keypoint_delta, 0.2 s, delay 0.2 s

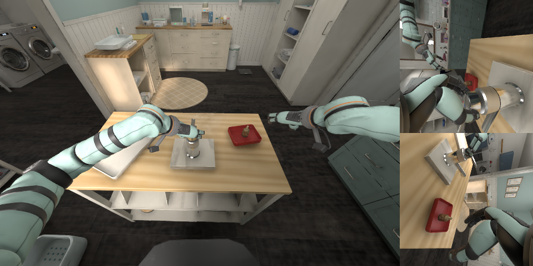R 309 351 368, 32 82 47, -83 0 56, 61, tips 13 2 104, 17 76 105, 3 76 105. L -31 392 353, 6 81 59, -99 1 10, 36, tips 11 -15 104, 18 -64 105, 3 -64 105. Camera 1353, 0 73 68, 100 0 0

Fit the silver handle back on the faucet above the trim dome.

R499500500505500497497500502t500500500i500500500m500500500 L499516499514500499485500502t505465488i499522493m501513496
